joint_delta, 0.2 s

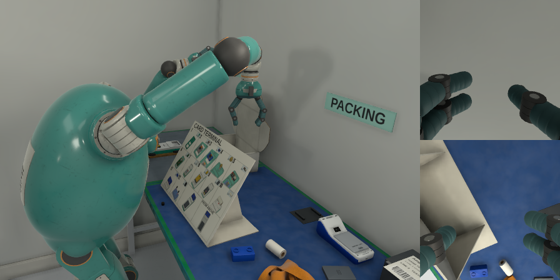R joints 142 52 -107 87 127 -82 74, 497 -98 314, 2 -1 -100, 94 -34 2, 63, tips 0 -40 145, 12 39 146, -12 39 146. L joints 48 54 9 129 -154 54 72, 567 279 491, 95 -20 23, -7 61 79, 33, tips 0 26 146, 12 -24 147, -12 -25 147. Torso joints 450. Base. Camera -95 -1055 659, 40 85 -35, 91 -41 4

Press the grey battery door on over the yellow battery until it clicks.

R480567489527475498380501t500500500i500500500m500501500 L501500500501499502501499t500500500i500500500m500500500 B500500500
